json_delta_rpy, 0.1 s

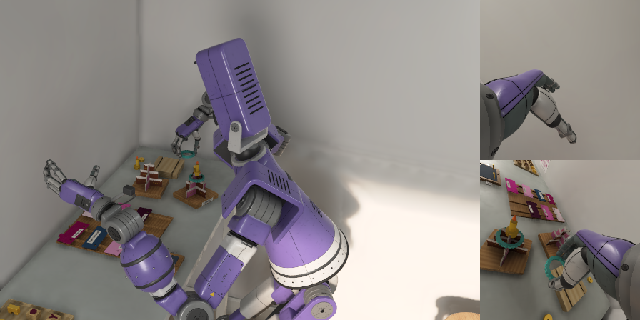R 266 -539 125, 0 0 -100, 88 47 0, 53, tips 15 11 125, 24 78 125, 6 79 125, -10 42 57. L 549 133 413, 28 -95 17, -93 -31 -22, 96, tips 15 12 123, 21 -106 124, 4 -106 125, -13 -107 122. Base. Camera 255 1474 1166, -9 -88 -47, -100 5 8

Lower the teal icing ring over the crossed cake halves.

{"right": {"position": {"x": 20.8, "y": 11.9, "z": 3.5}, "grip": 0.40}}
